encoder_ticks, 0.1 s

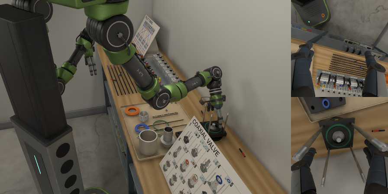R joints 18 26 71 -38 -104 -68, 578 -455 980, 14 -6 -99, 69 72 5, 124, tips 0 -72 145, 12 70 147, -12 70 147. L joints 7 -6 131 -34 -99 -135, 413 320 1092, 0 0 -100, 42 91 0, 126, tips 0 75 145, 12 -74 147, -12 -74 147. Torso joints 786. Base. Camera -461 -785 1780, 66 51 -55, 61 -79 1
2254,2340,2850,1620,862,1276,124,0,-72,145,12,70,147,-12,70,147,2125,1983,3535,1666,920,513,126,0,75,145,12,-74,147,-12,-74,147,786,0,0,2048

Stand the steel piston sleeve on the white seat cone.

2250,2306,3022,1593,807,1206,124,0,-72,145,12,70,147,-12,70,147,2124,1984,3533,1666,920,513,126,0,75,145,12,-74,147,-12,-74,147,786,0,0,2048
